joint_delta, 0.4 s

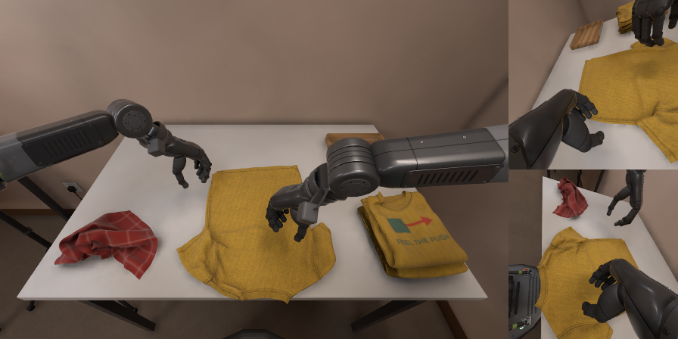R joints 111 42 -114 126 84 -48 36, 349 -74 902, -24 -8 -97, 60 77 -21, 38, tips 15 20 124, 21 73 125, 4 73 125, -13 73 122, -28 75 109. L joints 92 48 -92 94 101 -59 -10, 498 164 902, -19 3 -98, -57 81 13, 34, tips 15 -22 124, 21 -71 125, 4 -71 125, -13 -71 122, -28 -73 109. Torso joints 258. Base. Head 0 42. Camera 111 0 1348, 69 0 -72, 0 -100 0

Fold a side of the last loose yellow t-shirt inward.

R475418521467461508549501t500499500i500501500m500501500r500500500l500501500 L476471517438526497398493t500494499i500504499m500503500r500502500l500503500 B500500500 E499500
